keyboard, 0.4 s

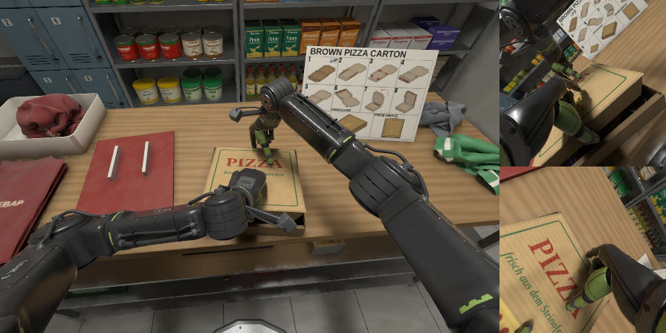R 37 511 497, 13 94 -31, -37 34 87, 71, tips 15 -12 123, 15 104 124, 6 43 74, -10 40 66, -21 39 60. L 18 496 329, 8 96 25, -27 26 -93, 70, tips 15 11 122, 15 -105 123, 6 -43 75, -10 -40 66, -22 -39 59. Base. Head 0 49. Camera 577, 0 75 66, 100 0 0

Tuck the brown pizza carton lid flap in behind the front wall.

R> w4 x15 L> d1 f5 s1 k7 j2 x12
